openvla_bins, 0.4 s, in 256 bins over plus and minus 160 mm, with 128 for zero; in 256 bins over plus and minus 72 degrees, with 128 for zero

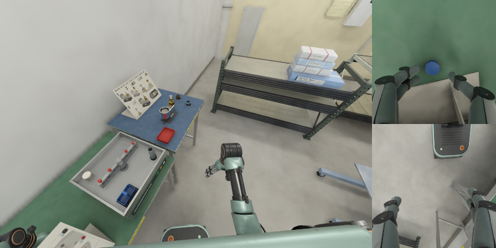R 190 274 709, 0 68 74, -100 5 -5, 126, tips 0 -75 146, 12 74 147, -12 74 147. L -631 578 615, 0 68 73, 70 -53 49, 56, tips 0 37 145, 12 -36 147, -12 -36 146. Base. Camera 1661, 0 -68 -74

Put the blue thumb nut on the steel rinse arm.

128 128 128 128 128 128 255 128 128 128 128 128 128 128 128 128 126 146 144 128 128 128 77 128 116 126 128 138 127 128 137 127 128 128 128
